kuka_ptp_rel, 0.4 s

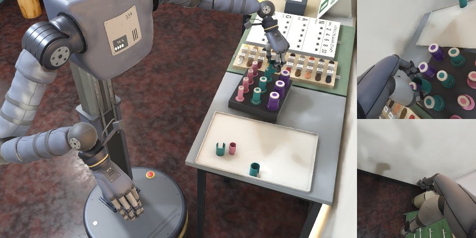R joints -10 41 5 136 31 -84 25, 405 -304 283, 0 0 -100, 100 0 0, 96, tips 15 -12 123, 21 106 124, 4 106 125, -13 107 122, -28 104 102. L joints -32 47 38 83 86 -61 -58, 321 600 167, 0 0 -100, -95 30 0, 27, tips 14 -25 124, 25 -65 125, 5 -67 125, -10 -42 56, -22 -41 51. Torso joints 915. Base. Camera 946 -647 1234, -48 50 -72, 74 67 -3

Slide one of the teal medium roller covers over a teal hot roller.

R: PTP_REL {A1 0.04, A2 0.00, A3 -0.01, A4 -0.08, A5 0.03, A6 0.03, A7 -0.03}
L: PTP_REL {A1 -2.17, A2 -0.83, A3 3.65, A4 -1.87, A5 0.95, A6 -0.81, A7 -1.56}
L: GRIP(12.1)
